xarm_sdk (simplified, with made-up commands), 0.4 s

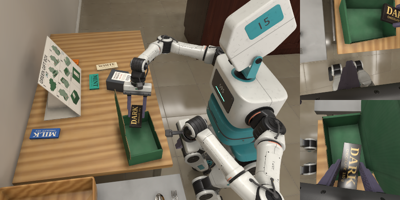R 519 -70 121, 8 28 -96, 98 -20 2, 58. L 360 145 129, 3 -34 -94, 9 -94 34, 0. Base. Camera 623 712 1018, -15 -69 -71, -98 17 4
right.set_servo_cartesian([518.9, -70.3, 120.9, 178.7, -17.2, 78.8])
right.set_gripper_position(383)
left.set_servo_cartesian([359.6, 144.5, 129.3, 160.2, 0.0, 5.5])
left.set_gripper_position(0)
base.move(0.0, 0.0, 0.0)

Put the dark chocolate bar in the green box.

right.set_servo_cartesian([506.5, 0.9, 115.1, 178.3, -17.6, 95.5])
right.set_gripper_position(343)
left.set_servo_cartesian([359.7, 144.4, 129.2, 160.2, 0.1, 5.5])
